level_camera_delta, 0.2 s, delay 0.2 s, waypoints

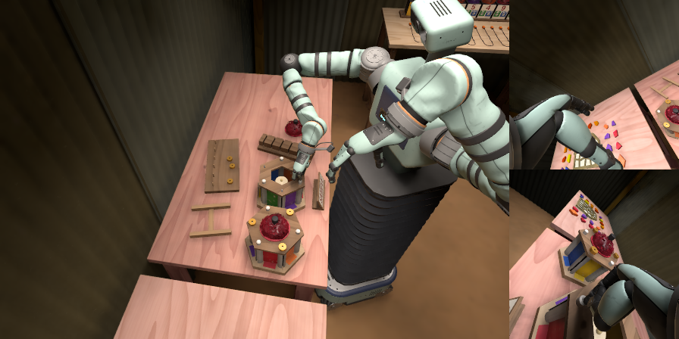R 139 956 775, 0 100 -1, -61 -1 -79, 0, tips 18 37 67, 15 34 102, 5 36 62. L 174 459 393, 0 100 0, 97 0 24, 81, tips 13 10 103, 18 -89 104, 3 -90 105. Base. Camera 1987, -3 76 66, 100 3 0

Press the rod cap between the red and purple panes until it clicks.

R501509503501500500500t501502501i498512504m500501500 L499500501500500499500 B500500500
